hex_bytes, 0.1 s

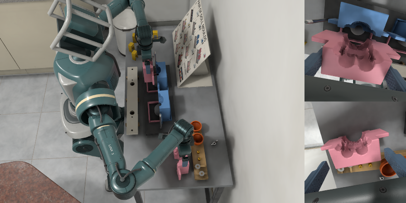R 65 1238 546, 0 100 0, -14 0 99, 110. L -84 1181 1005, 0 100 0, 7 0 -100, 104. Base. Camera 1378, -4 84 55, 100 5 0

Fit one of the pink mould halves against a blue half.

8008008008008008000007FA801864800800800257800800800
